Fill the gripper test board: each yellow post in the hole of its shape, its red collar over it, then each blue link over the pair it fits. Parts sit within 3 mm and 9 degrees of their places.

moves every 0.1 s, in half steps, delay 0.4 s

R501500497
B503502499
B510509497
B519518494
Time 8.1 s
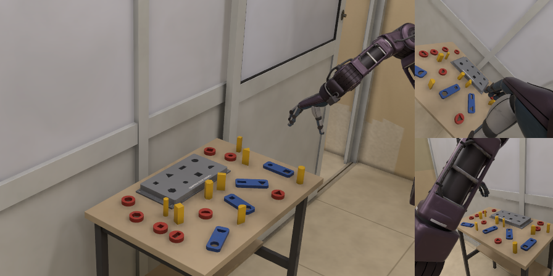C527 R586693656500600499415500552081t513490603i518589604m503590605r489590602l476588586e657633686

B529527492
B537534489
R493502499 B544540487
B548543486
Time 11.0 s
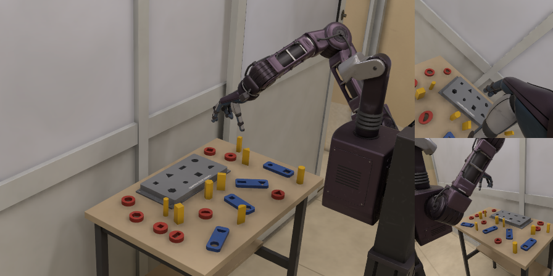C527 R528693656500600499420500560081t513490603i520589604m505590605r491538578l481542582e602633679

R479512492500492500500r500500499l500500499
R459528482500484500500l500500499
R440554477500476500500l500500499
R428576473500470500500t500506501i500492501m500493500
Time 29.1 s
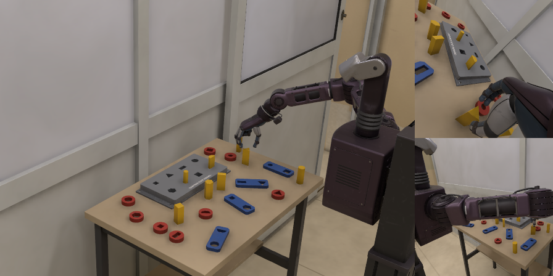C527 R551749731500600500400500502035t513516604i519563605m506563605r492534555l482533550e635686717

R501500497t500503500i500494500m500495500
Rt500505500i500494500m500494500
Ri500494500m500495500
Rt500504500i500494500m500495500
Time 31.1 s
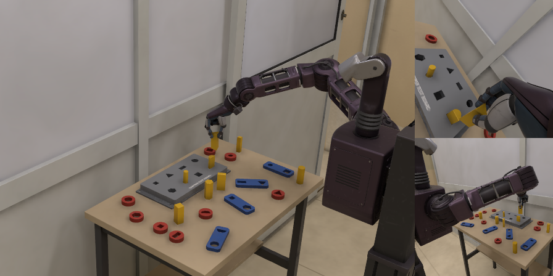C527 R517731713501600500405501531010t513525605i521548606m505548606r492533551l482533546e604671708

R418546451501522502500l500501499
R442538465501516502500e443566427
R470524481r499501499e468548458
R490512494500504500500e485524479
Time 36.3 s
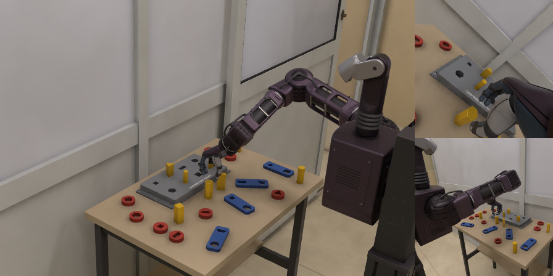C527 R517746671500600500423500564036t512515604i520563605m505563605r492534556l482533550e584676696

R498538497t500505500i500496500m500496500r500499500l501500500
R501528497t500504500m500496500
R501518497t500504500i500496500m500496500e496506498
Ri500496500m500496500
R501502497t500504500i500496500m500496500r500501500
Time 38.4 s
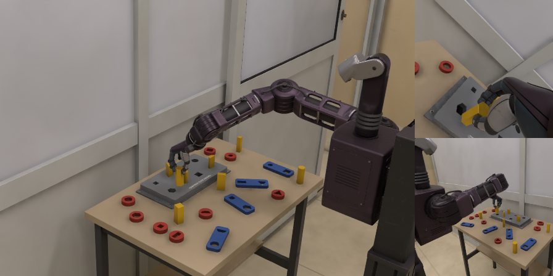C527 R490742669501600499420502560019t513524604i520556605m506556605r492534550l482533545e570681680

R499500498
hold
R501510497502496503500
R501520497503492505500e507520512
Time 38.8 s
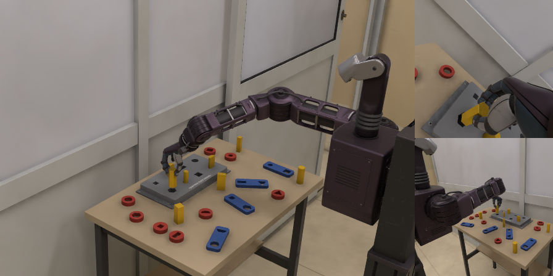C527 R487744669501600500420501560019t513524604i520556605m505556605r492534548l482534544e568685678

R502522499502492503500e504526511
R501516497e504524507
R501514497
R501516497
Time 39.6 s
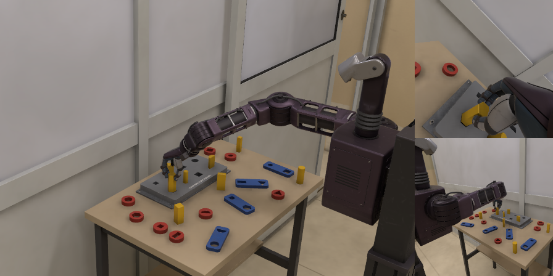C527 R486748669499600501418498557019t513524604i520556605m505556605r492534548l482534544e569690679

R501510497
hold
hold
Rt500507499i500497500m500497499
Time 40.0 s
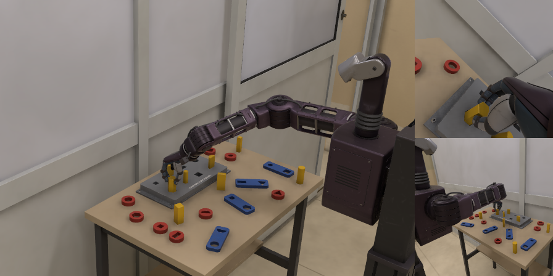C527 R486752669499600501418498557019t513524604i520556605m505556605r491535547l482535543e569692679

R502498499t501500500i500500501m500499500
R502496499t500498500i500502500m500502500
R501490497t500496500i500504500m500504500
R501474497m500504500
R501454497t500497500i500502500m500504500
R502446499i500501500r500498502l501498502
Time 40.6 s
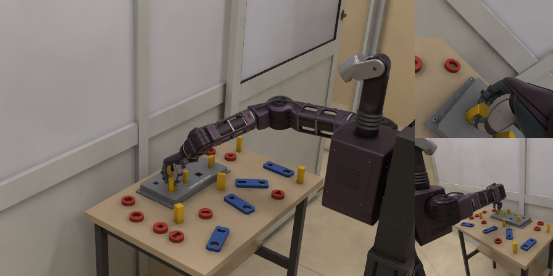C527 R487753669498600501418498557021t513522604i520557606m505556605r491535547l482535543e569693679

R500448500t500498500i500501500r500499505l500498505
R502468499l500499504
Ri500501500r500500503l500500502
R501496497r500500502l501500501
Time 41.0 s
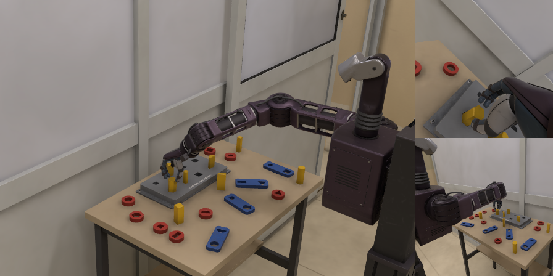C527 R486747669498600501417498556029t512519604i520560605m505561605r491535547l482535543e569691680

Rl501499502
Rr500500502l500500501
Rl500500501 B500501504
Rr500500502l500500501 B501504515
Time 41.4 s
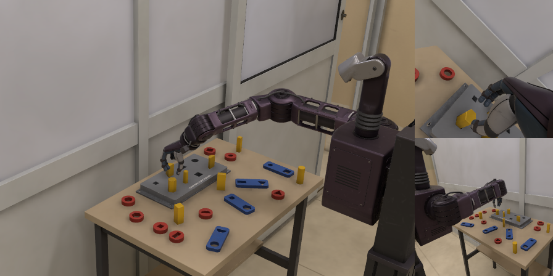C527 R486742669498600501418498557031t512517604i520561605m505562605r491534552l482533547e570687680

B502509532
Rl500500501 B502514549
B502517561
B503520570
B503521573
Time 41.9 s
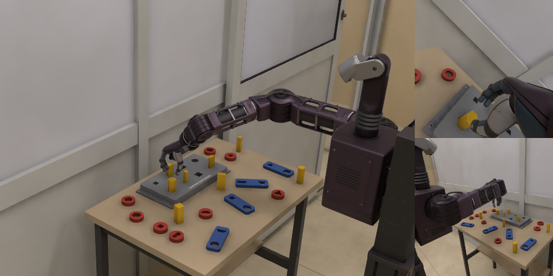C527 R485742667498600501417498555031t512517604i520561605m505562605r491534554l482532549e568687679

B503520572
B502518566
B502515555
B502511540
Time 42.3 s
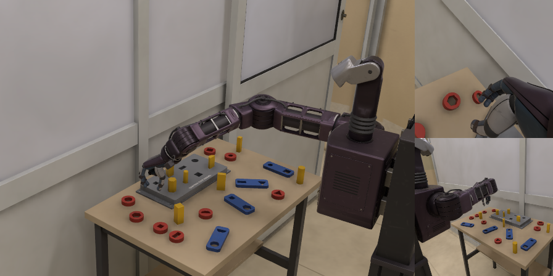C527 R471742638498600500409498541031t512517604i520561605m505562605r491534555l482532550e551687664

B502507524
hold
hold
hold
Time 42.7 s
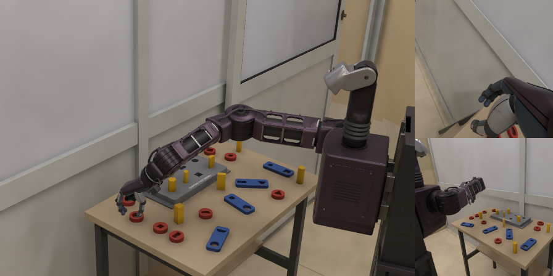C527 R461742603498600500403498523031t512517604i520561605m505562605r491534555l482532550e535687643

hold
hold
E499500
E484500
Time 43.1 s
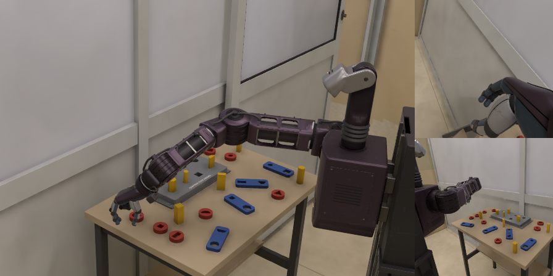C527 R459742595498600500402498519031t512517604i520561605m505562605r491534555l482532550e531687638

E456501
E420501
E392501
E377501
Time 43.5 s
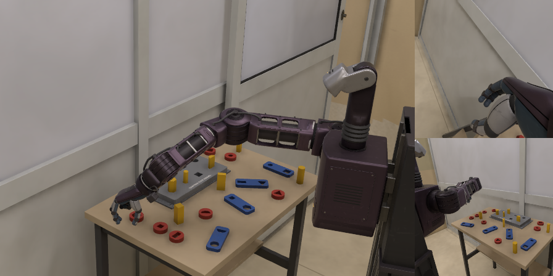C527 R459742595498600500402498519031t512517604i520561605m505562605r491534555l482532550e531687638

E382501
E405501
E441501
hold
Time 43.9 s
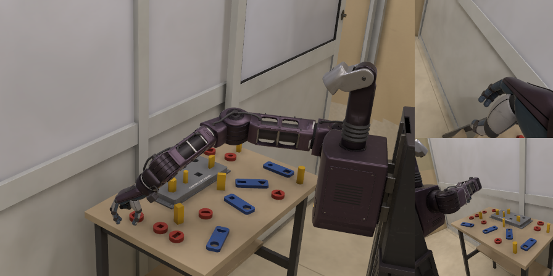C527 R459742595498600500402498519031t512517604i520561605m505562605r491534555l482532550e531687638

hold
hold
hold
hold
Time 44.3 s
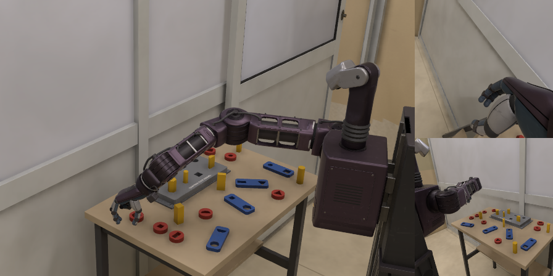C527 R459742595498600500402498519031t512517604i520561605m505562605r491534555l482532550e531687638

hold
R520492520500488500500
R540488543500474500500t500499500i500501500m500501500
R564490572500458500500
R581498590500448497500i500501500
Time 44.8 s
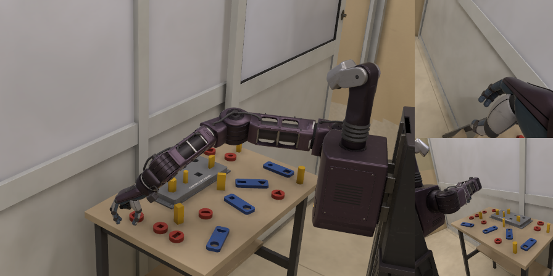C527 R459742595498600500402498519031t512517604i520561605m505562605r491534555l482532550e531687638

R593504603500438497500e572492654
R596508606500436497500e586490642
R595512604500436497500
R588514596500440497500
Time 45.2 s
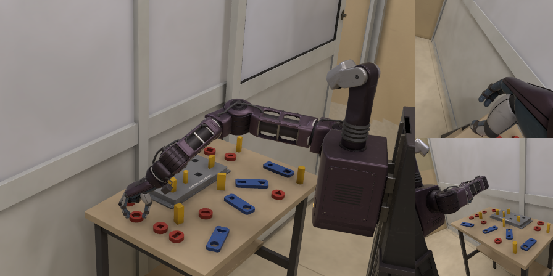C527 R467741604498600500400498501033t512517604i520562605m505562605r491534555l482532550e534685651

R573518580500452497500
R555520559501464498500
R532516531501480498500
hold
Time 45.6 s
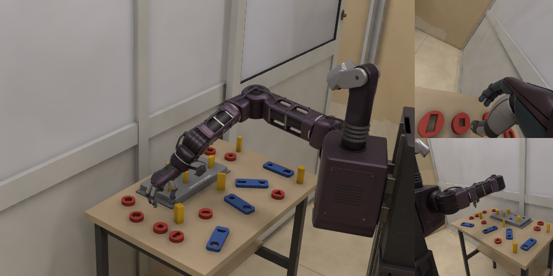C527 R484742623499600500407499463033t512517604i520562605m505563605r491534555l482532550e549684677

hold
hold
R503514500500498500500
R506528502500496500500t501501500i500499500m500499500
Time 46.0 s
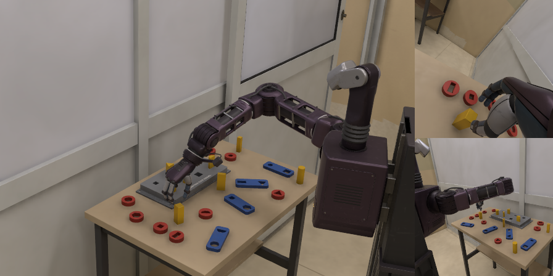C527 R493746633499600500417500444033t512517604i520562605m505563605r491534555l482532550e561686689

R504538501t501506499i500497499m500497499r500500499l501501499
R503538500t500504500i500495500m500495500r501500500l501500500
R501528498t500504500i500495500
R501518498t500502501m500496501r500500501
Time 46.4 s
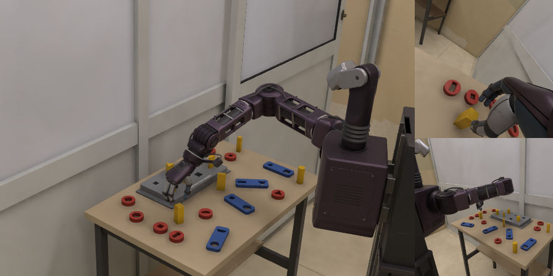C527 R494747633500600500417500444033t512517604i520562605m505563605r491534555l482532550e561687689

R501506498t500503500i500495500m500495500
Rt500503500i500495500m500495500
Rt500504500i500495500m500494500
Rt500503499i500499499m500499499
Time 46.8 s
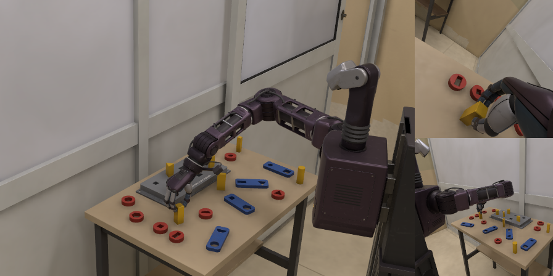C527 R494753634500600500418500443024t513521604i520557605m505558605r492534555l482533550e561691689

Rt501510498i499497499m500497498r500500498l500501499
R502488501t501515495i499495498m500495497l500500498
R504464511500498500500t501515496i499494498m500493497r500500497e510474506
R508442536500494500500i499492498m500492497l501500498
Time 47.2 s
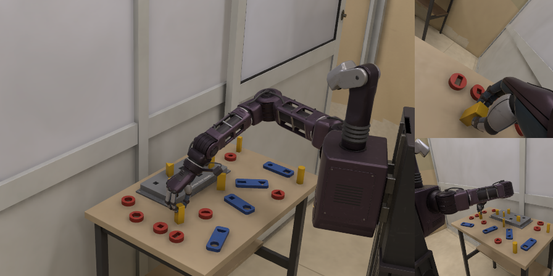C527 R494754634500600500418500443019t513522605i520554606m505553606r492534556l482532550e561691689

R516436573501490498500r500500498l501500498
R522440605501484498500r500500498
R526444624501482498500r500500498l500500498
R527446630498480499500
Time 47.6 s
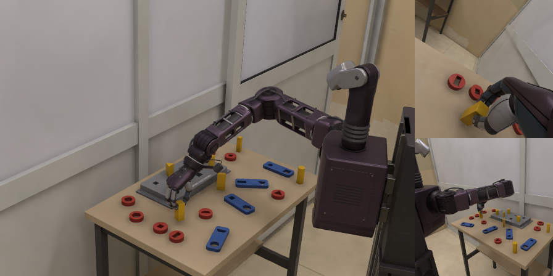C527 R494750635500600500418500442017t513524604i520554605m505554605r492534553l482533548e562690690

R527448627500480497500t501515496r500500498l500500498e557500526
R527454630501480498500e542498519
R527466633501480498500r500500498l500501499e532496512
R527496627501480498500
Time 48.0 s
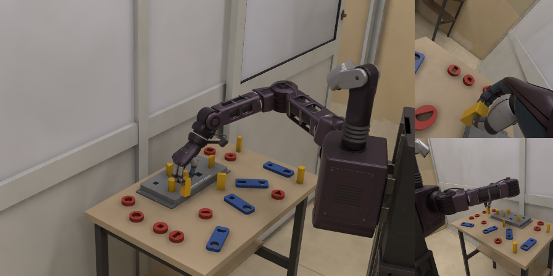C527 R498739655500600501424501435017t513524604i520554605m506554605r492534551l483533546e573686696

R521532612501482498500
R518560588501486498500
R514564563501490498500r500501499l500501499
R509546538
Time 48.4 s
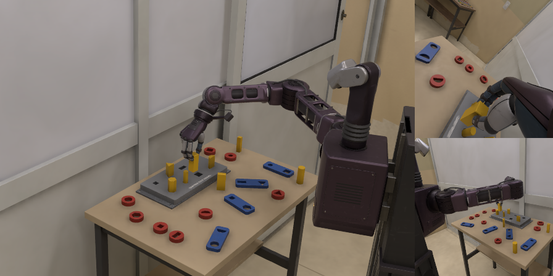C527 R503732680501600500433501426017t513524604i520554605m506554605r492534549l482533544e582686700

R505522515
hold
Rr499501499
hold
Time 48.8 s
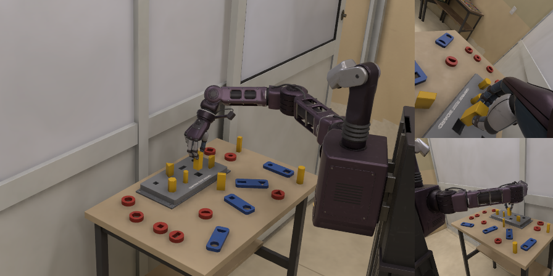C527 R507742696501600500440501420017t513524604i520554605m506554605r492534548l482534543e582691701

R501500498
R500510500498500499500
R500520500497500497500
R500522500
R500516500
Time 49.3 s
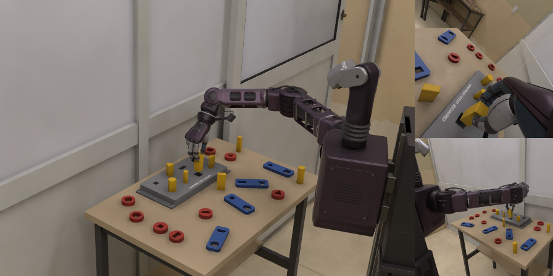C527 R507744697501600501440502420017t513524604i520554605m506554605r491535547l482535543e581692700

R501512498
R501514498
R501518498
R501520498
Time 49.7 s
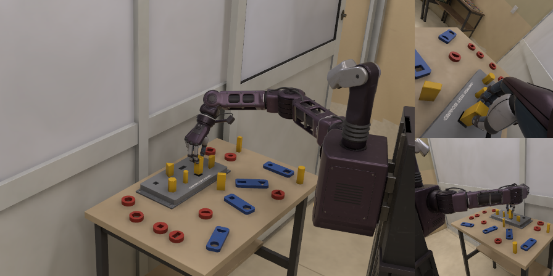C527 R507747697503600499440501420017t513524604i520554605m506554605r491535547l482535543e580694700

R500518497
R501516496
hold
hold
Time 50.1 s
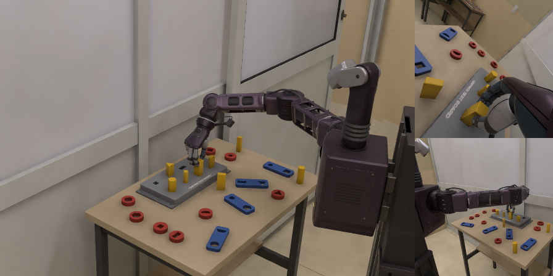C527 R507750697503600499440501420017t513524604i520554605m506554605r491535547l482535543e580695700

hold
hold
Rt501508498i500496499m500497499
R501498498t500501500i500500501m500499500
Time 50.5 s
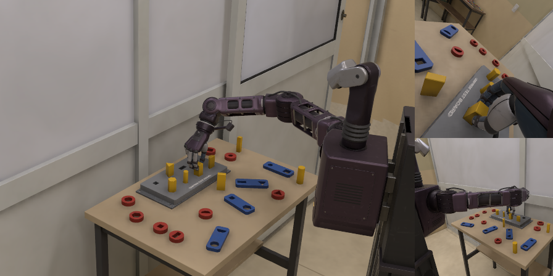C527 R507753697503600499440501420017t513524604i520554605m506554605r491535547l482535543e580696699

R501496498t500498500i500502500m500502500
R501490498t500496500i500504500m500504500
R501472498t500495499i500507499m500506499r500500501l500500501
R504452495500498500500t500499500i500502500m500502500r500498502l500498502e507474504
R519444485500484500500r500499505l500498504
R538450472502468501500l500499503
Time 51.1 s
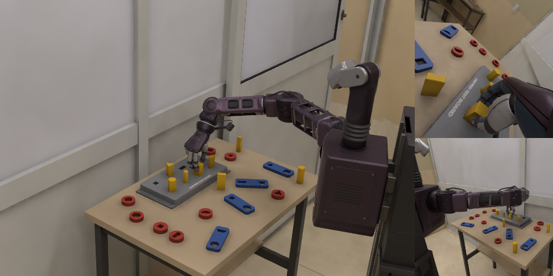C527 R507752697503600499440501420020t513522605i520555606m506555605r491535547l482535543e580696699

R558470458500454503500r500500503l501500502
R569490452500446503500l501500501
R572506451499444502500r500500502l501500501
R567512455499446502500l500500501
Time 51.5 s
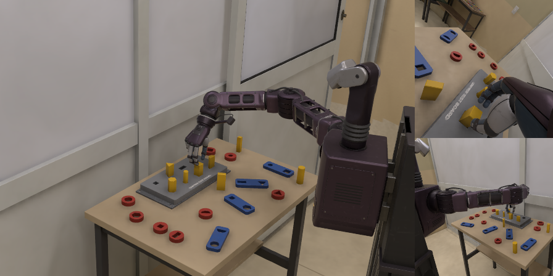C527 R508746697503600500442501418027t513519604i520559606m506558605r491534550l482533545e581693700

R553516464499456502500r500500502l500500501
R539518471499468502500r500500502l500500501
R523512483500482500500l500500501e506496502
Rl500500501e502490501
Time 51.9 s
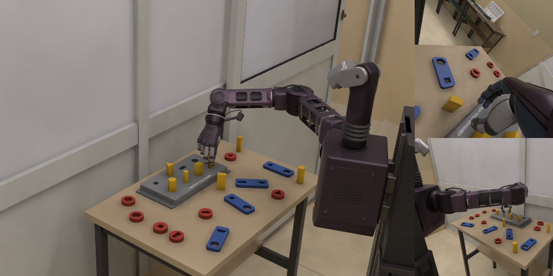C527 R519743689501600501471501404025t513520605i520558606m506558605r491534553l482533547e588692702

hold
Rl501500501
hold
R498508499
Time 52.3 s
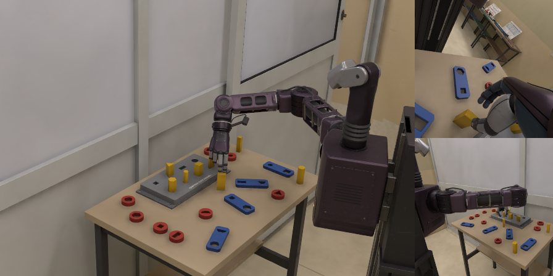C527 R527746683499600500493500400025t513520605i520558606m506558605r491534555l482533549e591693703

R495522503498500499500
R493534505t500502500i500499500m500499500
R495538503498502499500
R500534500t500506500i500494500m500495500
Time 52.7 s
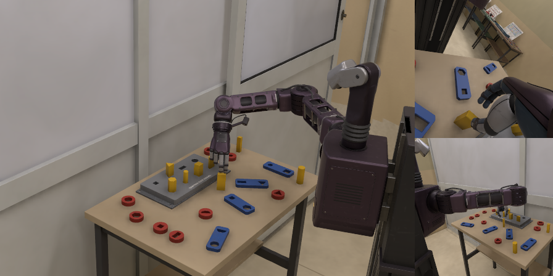C527 R527746683500600501494501400025t513520605i520558606m506558605r491534556l482533550e591692703

R501522498i500494500m500495500
R501512498t499505500i500493500m500495500
Rt499505500i500493500m500495500
R500500497t500505500i500493500m500495500
